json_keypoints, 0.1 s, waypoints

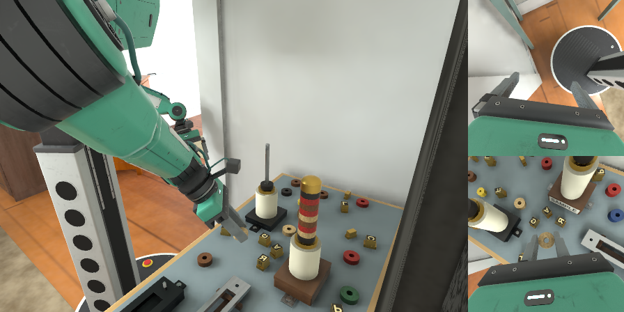R 402 -240 847, 58 6 -81, 12 -99 1, 32. L 166 264 777, 29 -28 -92, -88 -46 -14, 110. Base. Camera 451 -747 1254, -11 91 -40, 99 10 -3
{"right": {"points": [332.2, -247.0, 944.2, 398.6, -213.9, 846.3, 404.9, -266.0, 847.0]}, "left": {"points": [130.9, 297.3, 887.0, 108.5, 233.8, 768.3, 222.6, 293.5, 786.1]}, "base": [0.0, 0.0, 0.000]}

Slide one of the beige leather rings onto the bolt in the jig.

{"right": {"points": [339.7, -230.9, 988.4, 407.9, -214.0, 890.7, 410.3, -233.8, 891.0]}, "left": {"points": [130.8, 297.9, 887.2, 108.4, 234.3, 768.5, 222.5, 294.0, 786.2]}, "base": [-0.1, 0.1, 0.001]}
